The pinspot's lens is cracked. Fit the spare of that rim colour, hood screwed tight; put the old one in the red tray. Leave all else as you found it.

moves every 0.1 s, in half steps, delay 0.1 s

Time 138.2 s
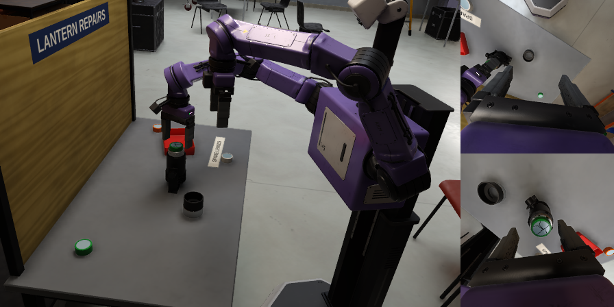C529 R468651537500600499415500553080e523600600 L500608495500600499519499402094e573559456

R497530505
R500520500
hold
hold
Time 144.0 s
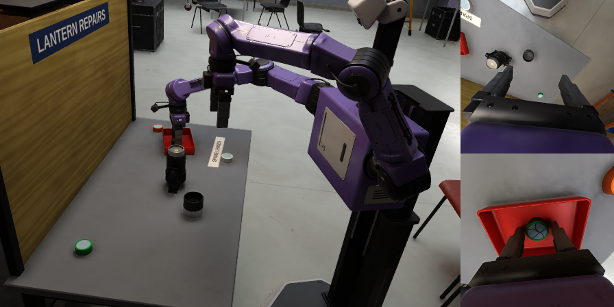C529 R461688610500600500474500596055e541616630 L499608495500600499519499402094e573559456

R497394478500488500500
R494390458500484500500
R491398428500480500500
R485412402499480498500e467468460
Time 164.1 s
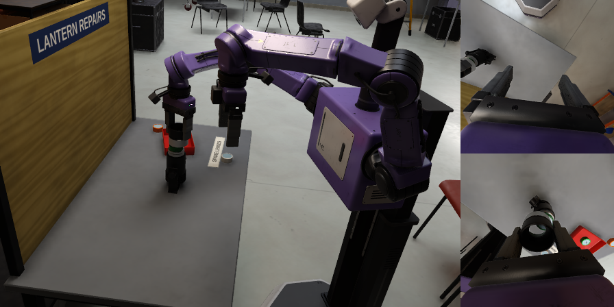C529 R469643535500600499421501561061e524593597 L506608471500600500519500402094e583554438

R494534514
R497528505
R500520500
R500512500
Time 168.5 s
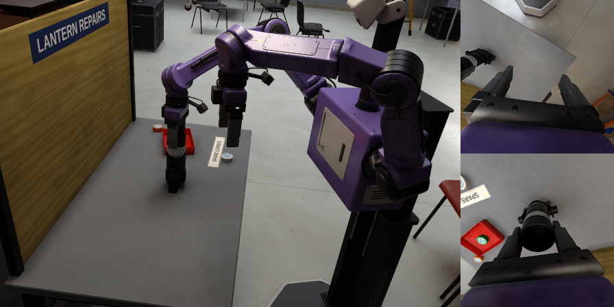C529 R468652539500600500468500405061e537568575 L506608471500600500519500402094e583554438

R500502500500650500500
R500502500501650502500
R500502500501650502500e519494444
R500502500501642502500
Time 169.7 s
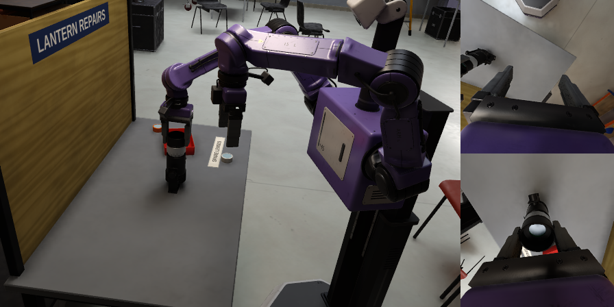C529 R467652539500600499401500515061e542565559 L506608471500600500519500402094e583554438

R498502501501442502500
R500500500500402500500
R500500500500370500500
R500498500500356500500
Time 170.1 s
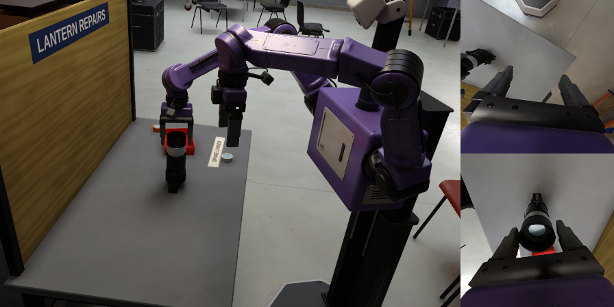C529 R467652539500600500402500482074e542565561 L506608471500600500519500402094e583554438

R500498500500350500500
R500498500500348500500e477512563
R500498500500348500500
R500500500500348500500
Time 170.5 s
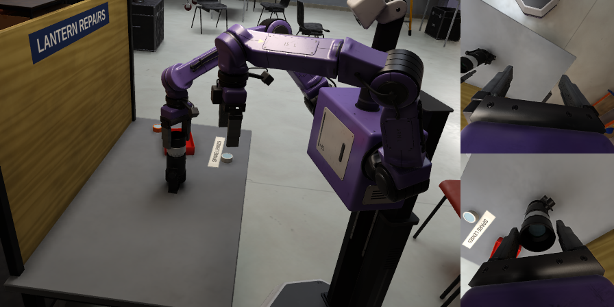C529 R467652539500600500446500416074e539566570 L506608471500600500519500402094e583554438

R498500501498348501500
R500500500498348501500
R500500500500348500500e478532557
R500498500500348500500
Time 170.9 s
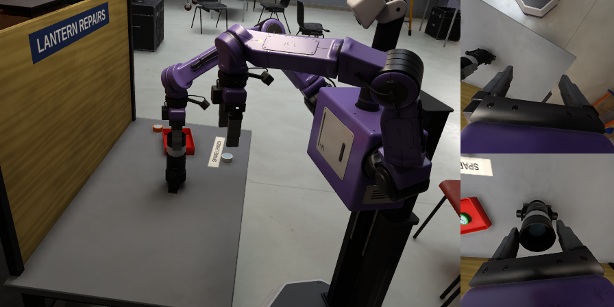C529 R467652539500600500526499403074e535569579 L506608471500600500519500402094e583554438

R501500502500350500500
R499498502500350500500
R500500500500350500500e480540544
R500498500500348500500
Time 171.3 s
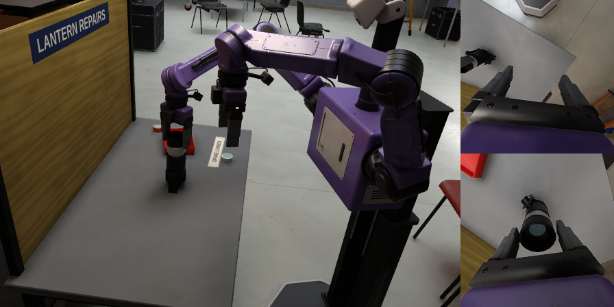C529 R467652539501600500589500454074e532575587 L506608471500600500519500402094e583554438

R500498500500348500500
R498500501500348500500
R500500500500348500500e483544532
R500500500498348501500
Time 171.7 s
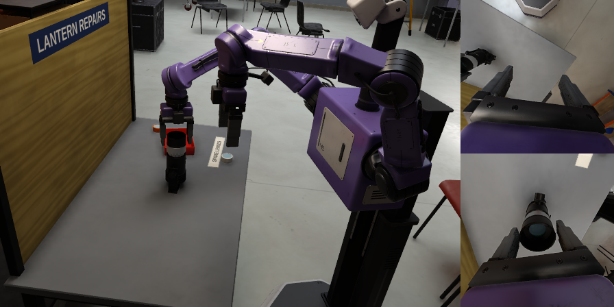C529 R467652539500600501594499535074e529581593 L506608471500600500519500402094e583554438

R500500500498348501500
R501500502498350501500
R500500500500350500500e487542521
R500498500500348500500
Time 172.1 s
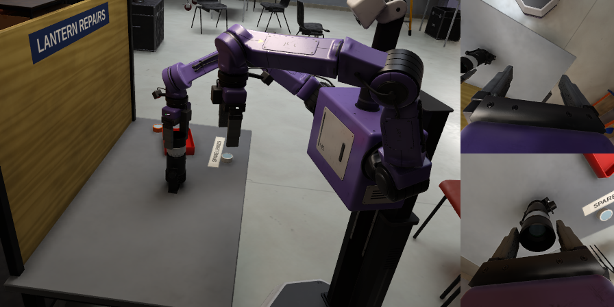C529 R467652539500600500538500593074e527588597 L506608471500600500519500402094e583554438

R500500500500348500500
R500500500500350500500
R500500500500360500500e491540513
R500500500500376500481
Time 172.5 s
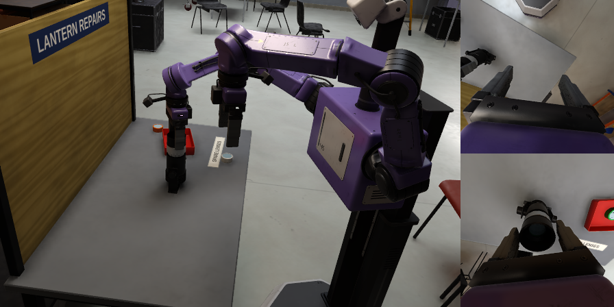C529 R467652539500600500457500590074e525594600 L506608471500600500519500402094e583554438

R500500500500418500500
R500500500500466500500
R500500500498534501500
R500500500500590500500
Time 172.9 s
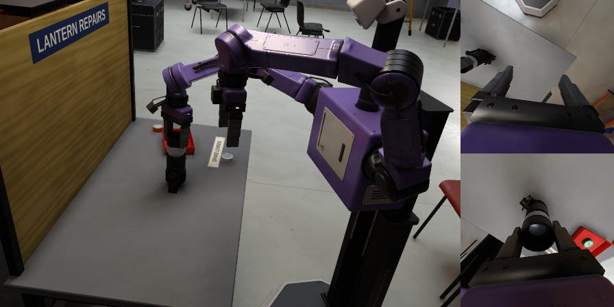C529 R467652539500600500424500565062e524598601 L506608471500600500519500402094e583554438

R500500500500628500500e508470493
R500500500500644500490
R500500500500650500500
R500500500500652500500
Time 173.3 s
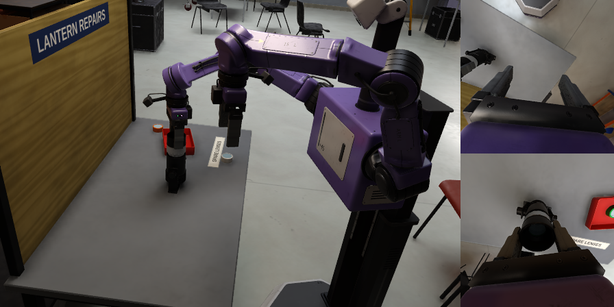C529 R467652539500600500480500598061e525594600 L506608471500600500519500402094e583554438

R500500500500652500500e514460483
R500500500500652500500
R500500500500652500500
R500500500500654500500e514460477
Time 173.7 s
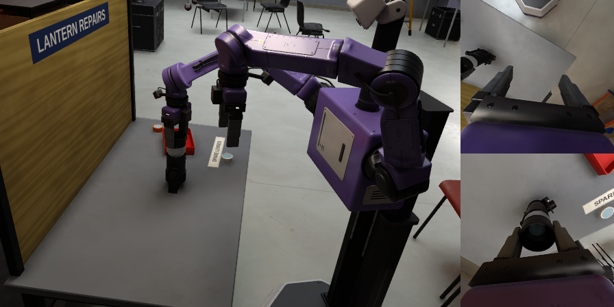C529 R467652539500600500559500581061e527588597 L506608471500600500519500402094e583554438

R500500500500654500500
R500500500502652499500
R500500500502652499500e517460466
R500500500502652499500
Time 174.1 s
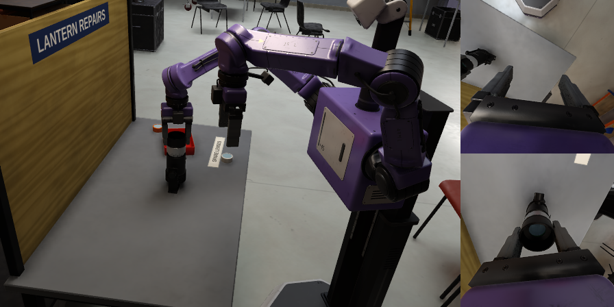C529 R467652539500600500599500511061e529581593 L506608471500600500519500402094e583554438

R500500500502652499500
R500500500502652499500
R500500500500652500500e520466454
R500500500499652498500
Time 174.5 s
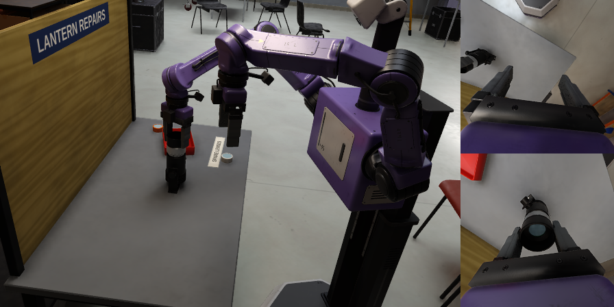C529 R468652539500600500575500433061e532574587 L506608471500600500519500402094e583554438

R500500500499652498500
R498500501499652498500
R498500501499652498500e519476446
R498500501499652498500
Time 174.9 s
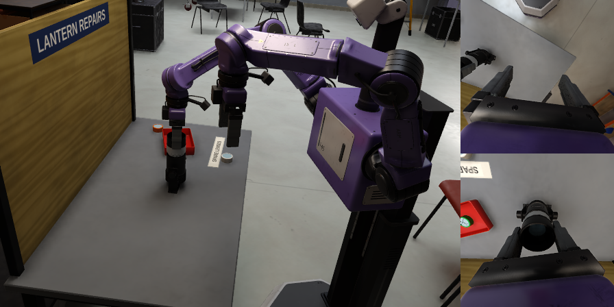C529 R468652539500600500501500400061e536569579 L506608471500600500519500402094e583554438

R498500501500652500500
R498500501500652500500
R498500501500652500500e520490444
R498500501500650500500
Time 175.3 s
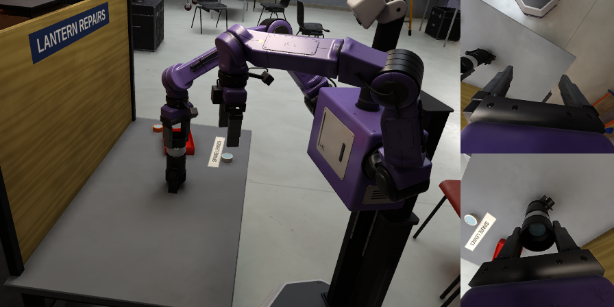C529 R468652539500600499427500432061e539566570 L506608471500600500519500402094e583554438

R498500501500642500500
R498500501500626500500
R498500501500588500500
hold
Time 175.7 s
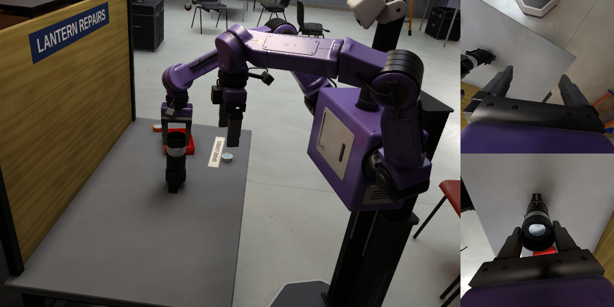C529 R467652539500600499400500501061e542565561 L506608471500600500519500402094e583554438

hold
hold
hold
hold
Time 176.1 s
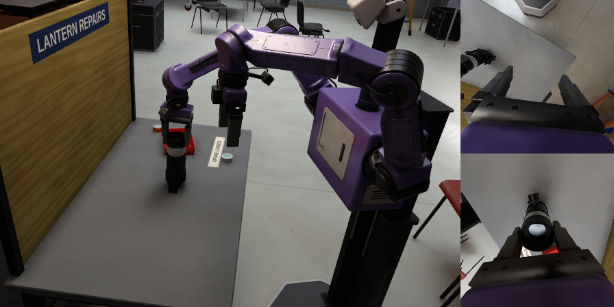C529 R467652539500600499401500515061e543565558 L506608471500600500519500402094e583554438

R501500502500494500512
R501500502500480500500
R500500500500442500500
R500500500502400499500
R500500500500370500500e481504554
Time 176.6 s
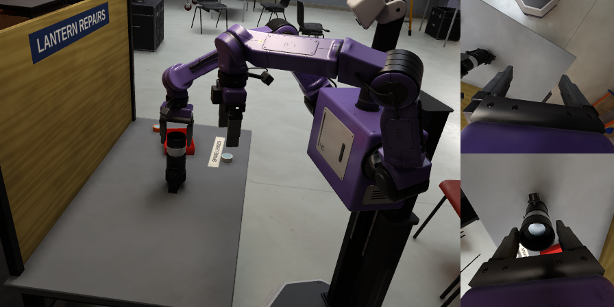C529 R467652539500600499400500506073e542565560 L506608471500600500519500402094e583554438

R500500500500354500500
R500500500500350500500
R500500500500348500500
R500500500500348500500e477518561
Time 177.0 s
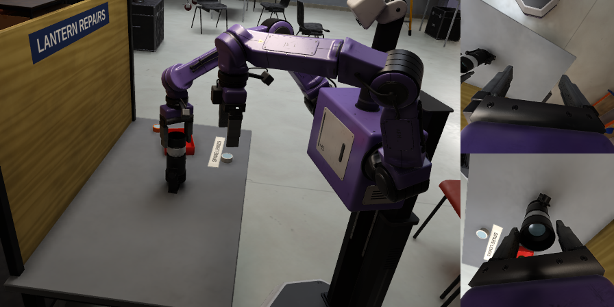C529 R467653539500600500423500437073e540566568 L506608471500600500519500402094e583554438

R500500500500348500500
R500500500500348500500
R500498500500350500500
R500500500500350500500e477530555
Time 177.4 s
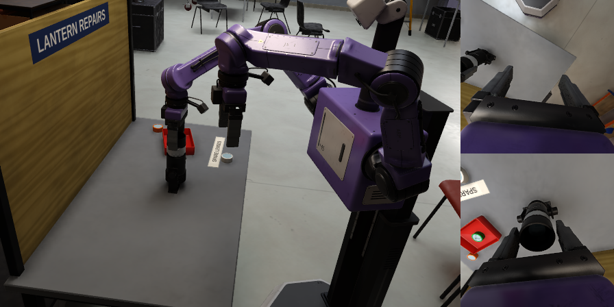C529 R467653539500600500485500401073e536569577 L506608471500600500519500402094e583554438

R500498500500348500500
R500500500500348500500
R501498502500348500500
R501500502500348500500e480540544
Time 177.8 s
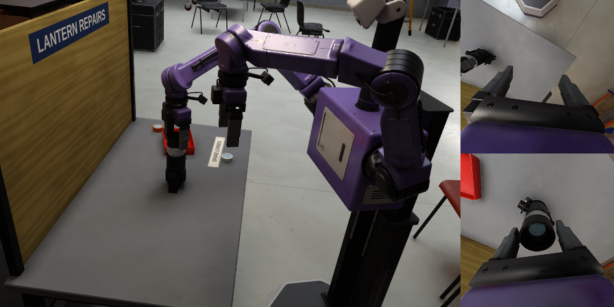C529 R467652539500600500570500429073e533574585 L506608471500600500519500402094e583554438

R500500500500350500500
R500500500500350500500
R498500501500350500500e481544535
R500500500500348500500
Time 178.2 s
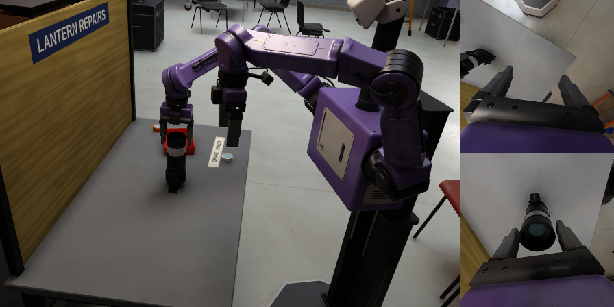C529 R467652539500600500600500504073e530580592 L506608471500600500519500402094e583554438

R500500500500348500500
R500500500498348501500
R500500500500348500500e486544523
R500500500500348500500
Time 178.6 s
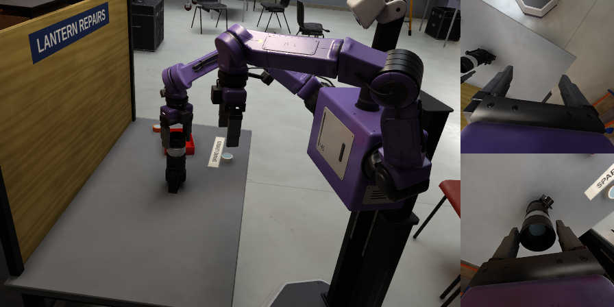C529 R467653539500600501564500577073e527586596 L506608471500600500519500402094e583554438

R500500500500348500500
R498500501500348500500
R500500500500350500500e490540516
R500500500500360500500
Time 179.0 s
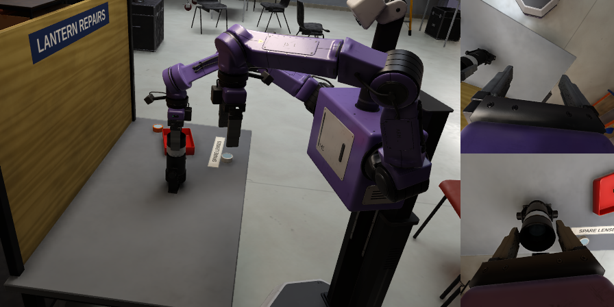C529 R467653539500600500487500599073e525593599 L506608471500600500519500402094e583554438

R501500502500378500482
R500500500500418500500
R500500500500460500500
hold
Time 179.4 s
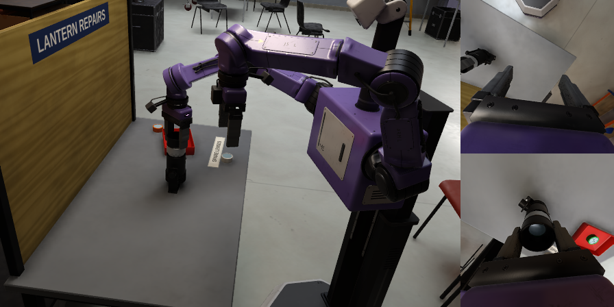C529 R467653539500600500426500568062e524598601 L506608471500600500519500402094e583554438

hold
hold
R500500500500500500490
hold
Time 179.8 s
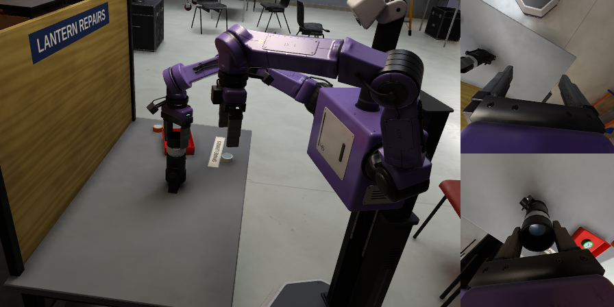C529 R467653539500600500423500564062e524598601 L506608471500600500519500402094e583554438

hold
R500500500500546500500e502494499
R500500500500594500500
R500500500500632500500
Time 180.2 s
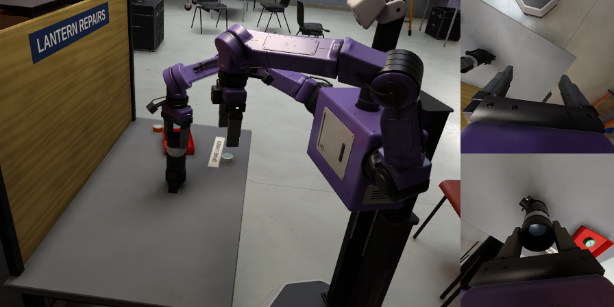C529 R467653539500600500430500571062e524598601 L506608471500600500519500402094e583554438

R500500500500646500500e509464489
R500500500500650500500
R500500500500652500500
R500500500500652500500
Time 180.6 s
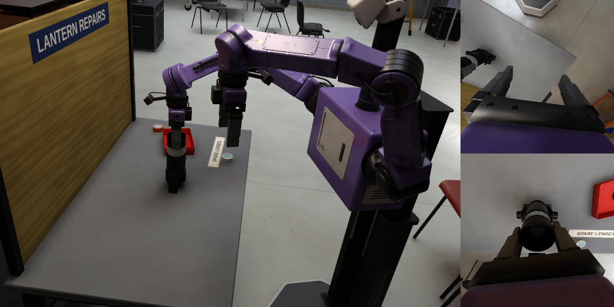C529 R467653539500600500501500600062e525593599 L506608471500600500519500402094e583554438

R500500500500652500500e513462481
R500500500500652500500
R500500500500652500500
R500500500500652500500
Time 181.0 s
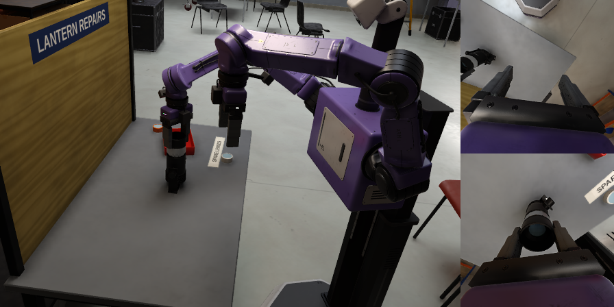C529 R467653539500600500567500574062e527586596 L506608471500600500519500402094e583554438

R500500500500652500500e517460472
R500500500500652500500
R500500500500652500500
R500500500500652500500e518462463
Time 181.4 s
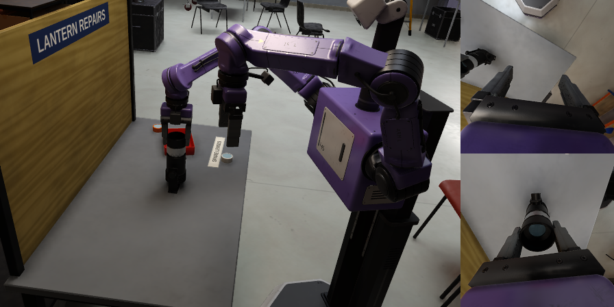C529 R467653539500600500599500490062e530580592 L506608471500600500519500402094e583554438

R500500500500652500500
R500500500500652500500
R500500500500652500500
R500500500500652500500e520470450
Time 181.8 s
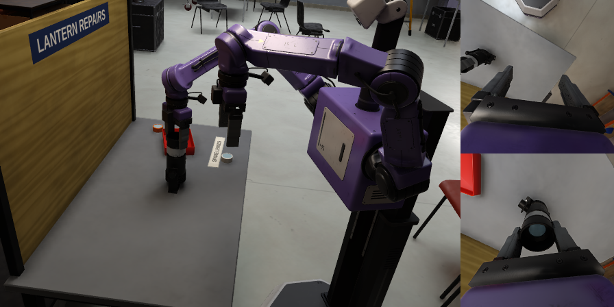C529 R468653539500600500559500420062e533573585 L506608471500600500519500402094e583554438

R498500501500650500500
R498500501500640500500
R498500501500624500500
R498500501500608500500
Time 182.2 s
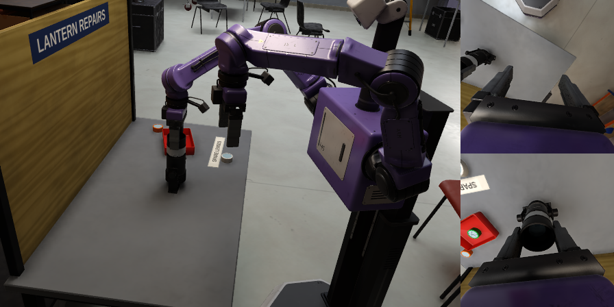C529 R468653539500600500483500401062e536569577 L506608471500600500519500402094e583554438

R498500501500592500500e511490467
R498500501500582500500
R498500501500576500500
R498500501500572500500
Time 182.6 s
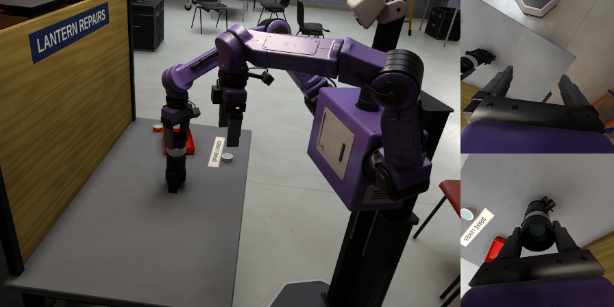C529 R468653539500600500437500422062e538567571 L506608471500600500519500402094e583554438

R498500501500570500500
R498500501500572500500
R500500500500498500500
hold
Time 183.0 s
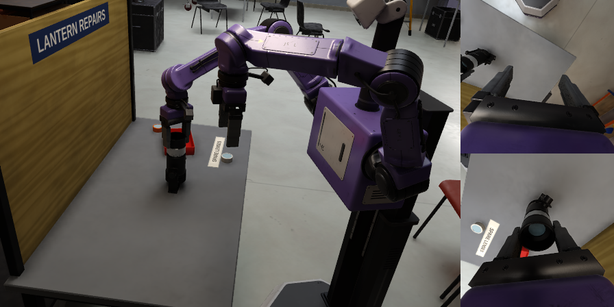C529 R467653539500600500419500442063e539566568 L506608471500600500519500402094e583554438

hold
hold
hold
R502500499502506499500
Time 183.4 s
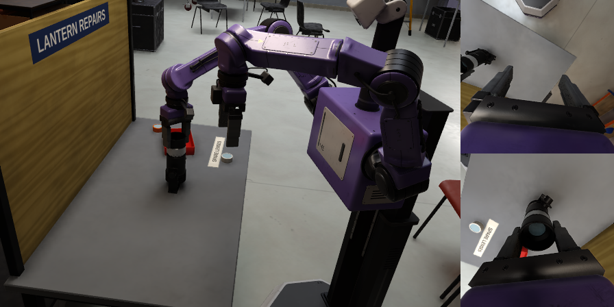C529 R467653539500600499425499434062e539566568 L506608471500600500519500402094e583554438

R502500499502520499500
R502500499502530499500
R502500499502534499500
R501500498502532499500
